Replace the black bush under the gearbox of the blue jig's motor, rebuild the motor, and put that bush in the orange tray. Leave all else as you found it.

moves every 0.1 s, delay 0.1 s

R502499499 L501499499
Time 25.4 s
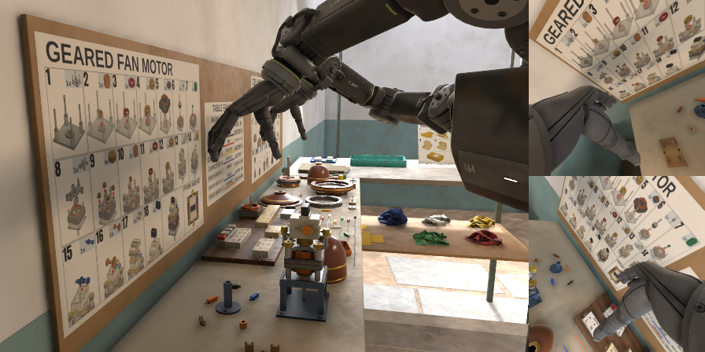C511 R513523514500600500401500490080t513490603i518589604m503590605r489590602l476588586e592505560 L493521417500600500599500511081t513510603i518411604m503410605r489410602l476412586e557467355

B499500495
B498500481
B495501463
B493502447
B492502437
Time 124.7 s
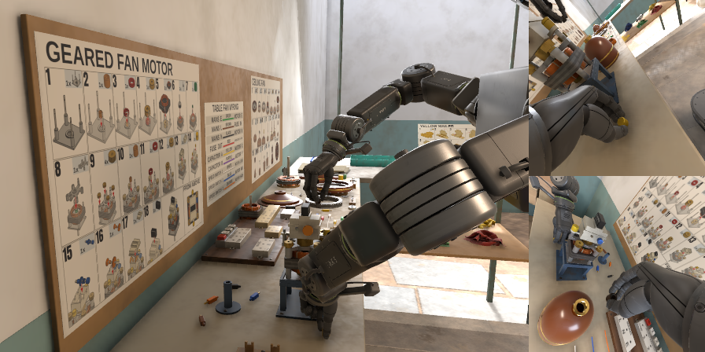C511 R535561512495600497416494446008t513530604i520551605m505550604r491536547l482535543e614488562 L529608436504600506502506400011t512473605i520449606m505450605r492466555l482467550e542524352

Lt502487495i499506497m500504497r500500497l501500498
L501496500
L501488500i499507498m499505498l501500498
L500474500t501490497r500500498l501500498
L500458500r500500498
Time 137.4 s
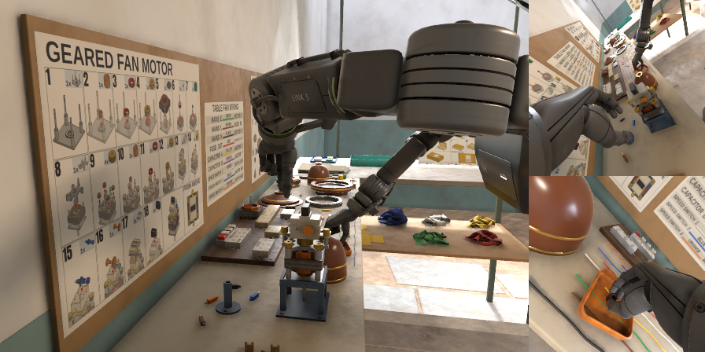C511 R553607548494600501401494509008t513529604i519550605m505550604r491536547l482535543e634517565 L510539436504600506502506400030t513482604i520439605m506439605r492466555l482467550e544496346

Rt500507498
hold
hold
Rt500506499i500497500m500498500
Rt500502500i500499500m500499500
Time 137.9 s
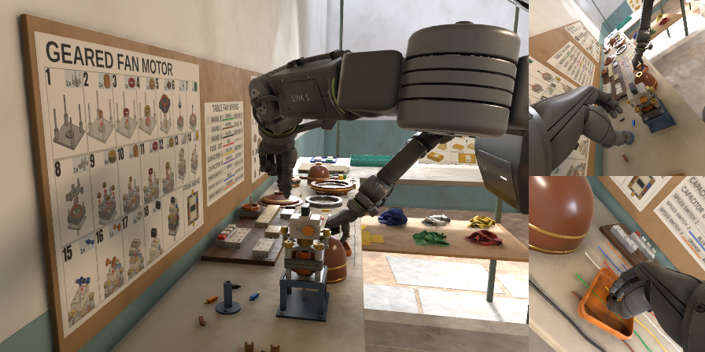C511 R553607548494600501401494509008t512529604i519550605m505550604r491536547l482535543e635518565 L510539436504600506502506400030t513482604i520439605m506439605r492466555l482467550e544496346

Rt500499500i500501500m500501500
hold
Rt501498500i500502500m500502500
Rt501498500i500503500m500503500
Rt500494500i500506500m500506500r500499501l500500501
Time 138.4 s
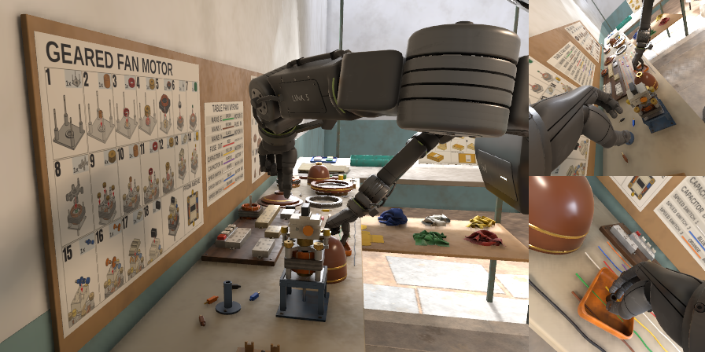C511 R553607548494600501401494509012t512527604i520552605m505552605r491536547l482535543e635518565 L510539436504600506502506400030t513482604i520439605m506439605r492466555l482467550e544496346

Rt500492500i500507500m500508500r500498503l500499503
Rt500493500r500499505
Rr500499503l501498503
Rt500498500r500500502l501499503
Ri500501500r500500502l501499502
hold
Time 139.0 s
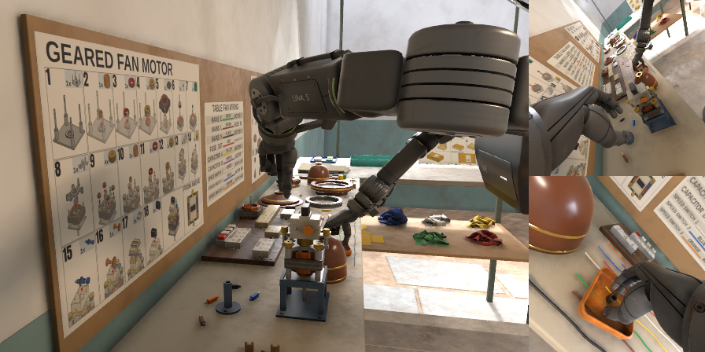C511 R553607548494600501401494509028t512519604i520560605m505560605r491534552l482533548e635518565 L510539436504600506502506400030t513482604i520439605m506439605r492466555l482467550e544496346

Rr500500502l500500502
R501498499r500500502
R501490499
R502479499r500500501
R504464500r500500501
R508450500
R513440501
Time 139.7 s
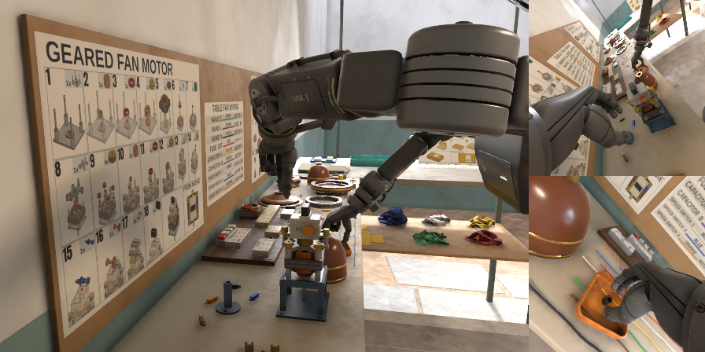C511 R553602548494600501401494509029t512518604i520561605m505560605r491534555l482533550e637515565 L510539436504600506502506400030t513482604i520439605m506439605r492466555l482467550e544496346

R516435500
R517443500
R514455499
R509473500
L501500499
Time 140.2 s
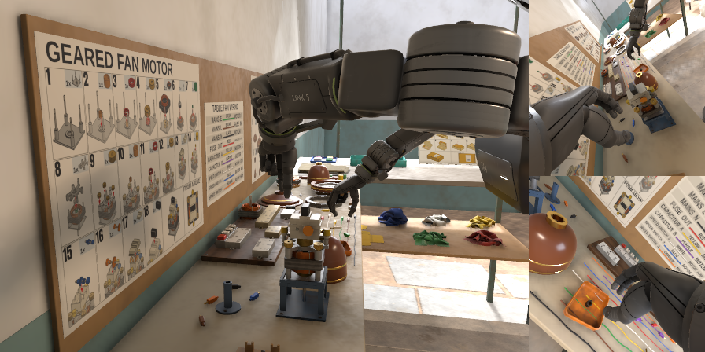C511 R558580549494600501401494509029t512518604i520561605m505560605r491534555l482533550e648503563 L510539436504600506502506400030t513482604i520439605m506439605r492466555l482467550e544496346

R502494499
hold
hold
R501499499
hold
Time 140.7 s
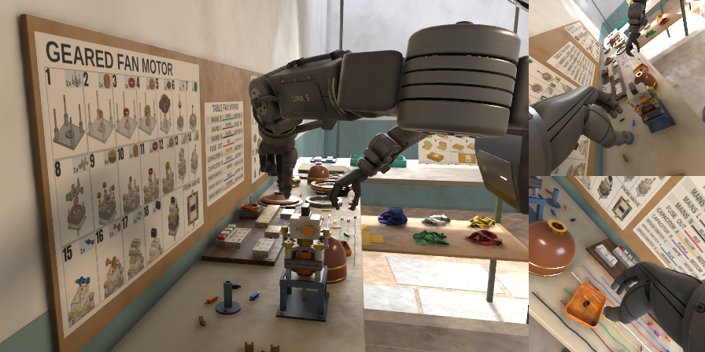C511 R559577549494600501401494509029t512518604i520561605m505560605r491534555l482533550e650500563 L510539436504600506502506400030t513482604i520439605m506439605r492466555l482467550e544496346

hold
hold
hold
hold
hold
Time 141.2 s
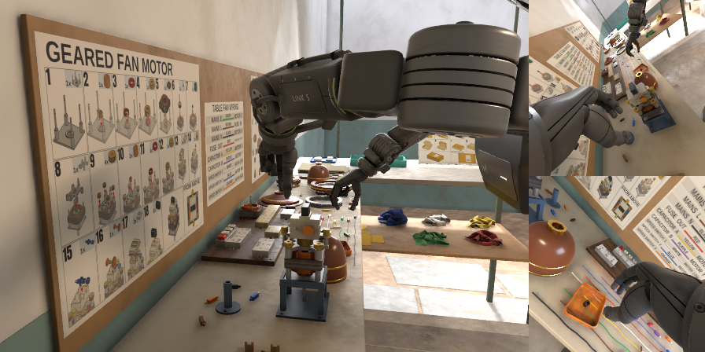C511 R559577549494600501401494509029t512518604i520561605m505560605r491534555l482533550e650500563 L510539436504600506502506400030t513482604i520439605m506439605r492466555l482467550e544496346

hold
hold
hold
hold
hold
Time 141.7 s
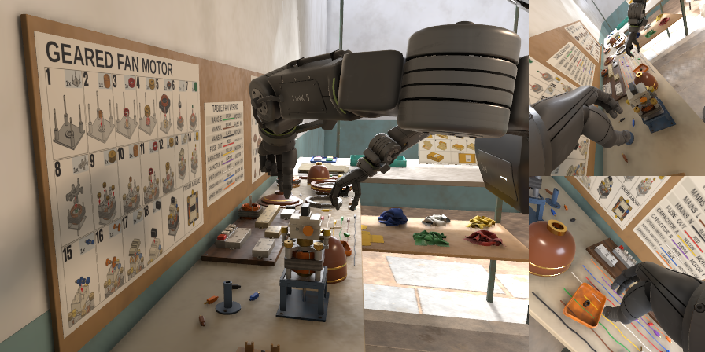C511 R559577549494600501401494509029t512518604i520561605m505560605r491534555l482533550e650500563 L510539436504600506502506400030t513482604i520439605m506439605r492466555l482467550e544496346

done
